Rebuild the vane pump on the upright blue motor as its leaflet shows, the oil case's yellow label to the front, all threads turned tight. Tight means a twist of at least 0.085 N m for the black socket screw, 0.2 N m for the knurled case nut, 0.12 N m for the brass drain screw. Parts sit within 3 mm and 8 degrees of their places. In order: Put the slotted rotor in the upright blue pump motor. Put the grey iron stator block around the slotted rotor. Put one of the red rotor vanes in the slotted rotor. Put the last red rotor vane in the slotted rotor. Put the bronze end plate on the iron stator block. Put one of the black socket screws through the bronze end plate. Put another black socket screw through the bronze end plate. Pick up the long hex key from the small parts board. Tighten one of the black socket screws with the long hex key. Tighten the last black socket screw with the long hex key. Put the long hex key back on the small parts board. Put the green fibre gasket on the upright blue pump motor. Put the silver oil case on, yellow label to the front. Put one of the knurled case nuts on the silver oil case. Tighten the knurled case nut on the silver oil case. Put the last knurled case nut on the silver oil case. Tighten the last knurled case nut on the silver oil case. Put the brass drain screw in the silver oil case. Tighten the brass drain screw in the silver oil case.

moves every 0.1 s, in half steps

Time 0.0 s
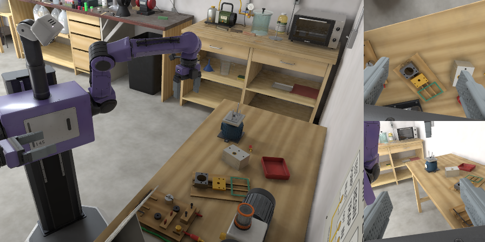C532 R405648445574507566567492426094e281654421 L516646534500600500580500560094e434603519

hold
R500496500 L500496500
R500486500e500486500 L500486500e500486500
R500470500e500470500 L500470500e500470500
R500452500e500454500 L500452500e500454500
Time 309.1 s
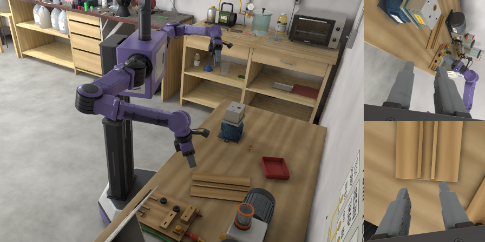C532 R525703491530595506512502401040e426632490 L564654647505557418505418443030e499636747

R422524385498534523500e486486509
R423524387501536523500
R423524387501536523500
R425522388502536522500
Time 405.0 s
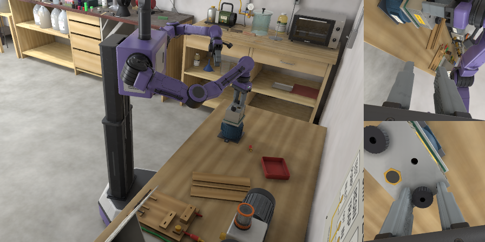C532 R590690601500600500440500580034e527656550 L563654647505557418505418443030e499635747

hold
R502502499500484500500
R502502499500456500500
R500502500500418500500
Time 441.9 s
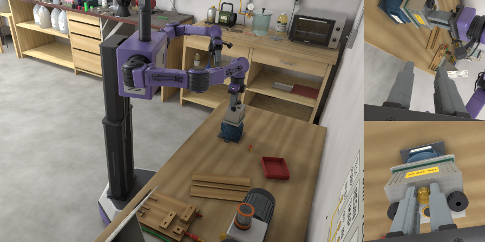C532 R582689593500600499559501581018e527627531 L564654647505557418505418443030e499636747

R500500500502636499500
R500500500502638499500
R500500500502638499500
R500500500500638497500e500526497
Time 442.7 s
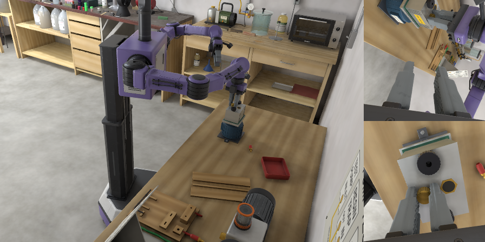C532 R582689593500600499576500435018e527635530 L564654647505557418505418443030e499636747

R500500500500638497500
R498500501500638497500e498532501
R498500501500636497500
R498500501502636499500
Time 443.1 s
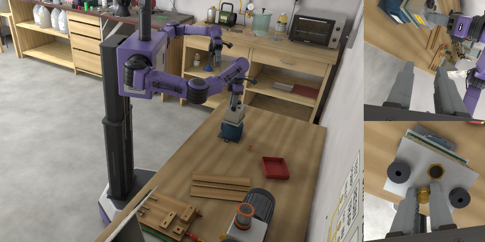C532 R582689593500600499504499400018e527640530 L564654647505557418505418443030e499636747

R498500501502636499500
R498500501502638499500
R498500501500638500500
R498500501502638499500e498536510
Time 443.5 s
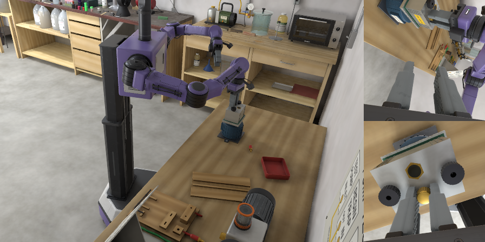C532 R582689593500600499437499423018e526644531 L564654647505557418505418443030e499636747

R498500501502636499500
R498500501502636499500
R498500501502636499500
R498500501502638499500
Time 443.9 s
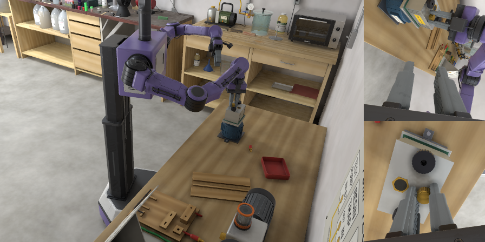C532 R582689593500600499400500494018e526650533 L564654647505557418505418443030e499636747

R498500501502634499500
R498500501502622499500
R498500501502600499500
R500500500502564499500
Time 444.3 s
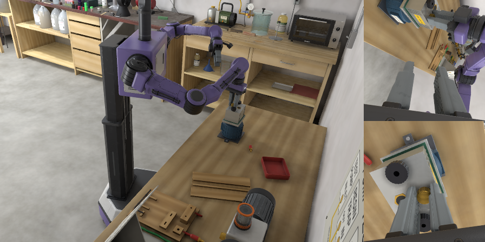C532 R582689593500600499423500563018e525655535 L564654647505557418505418443030e499636747

R500500500500530500510
hold
R498500501500502500500
hold
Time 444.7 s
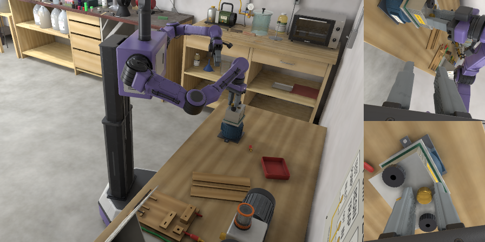C532 R582690593500600499432500573028e525656535 L564654647505557418505418443030e499636747

R500500500500494500500
R500500500500470500500
R500500500500438500500
R500500500500404500500
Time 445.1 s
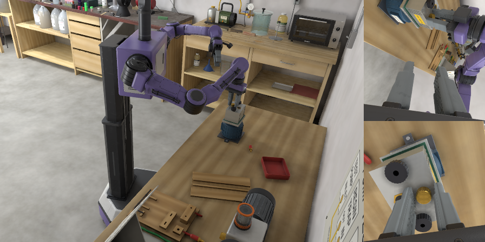C532 R582690594500600499418500557028e525655535 L564654647505557418505418443030e499636747

R500500500500380500500
R502498499500368500500e504474489
R500498500500364500500
R500500500500364500500
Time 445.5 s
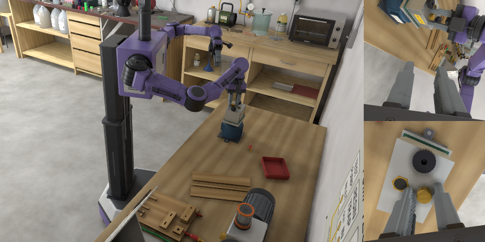C532 R582690594500600499402500482028e526650533 L564654647505557418505418443030e499636747

R500500500500364500500
R499500498498364501500
R499498498498362501500
R500498500498362501500
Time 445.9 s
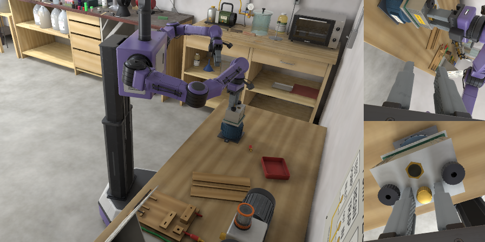C532 R582690593500600499447499415028e527644531 L564654647505557418505418443030e499636747

R500500500501362502500e503478497
R500500500501364502500
R499500498501364502500
R500498500500364500500
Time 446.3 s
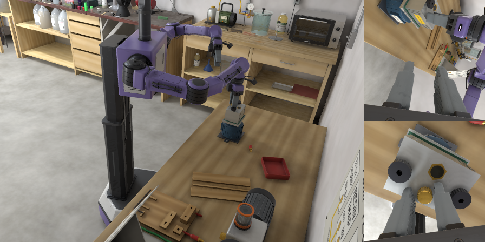C532 R582690594500600499526499403028e527640530 L564654647505557418505418443030e499636747

R500500500500362500500
R500500500500362500500
R500500500498362501500
R500498500498364501500
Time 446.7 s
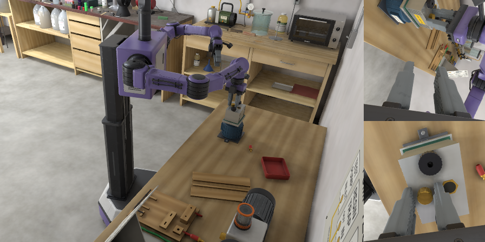C532 R582690594500600499589499454028e527635530 L564654647505557418505418443030e499636747

R500498500498364501500e499482498
R500500500501364502500 Le500500500
R499500498501362502500
R500500497500362503500
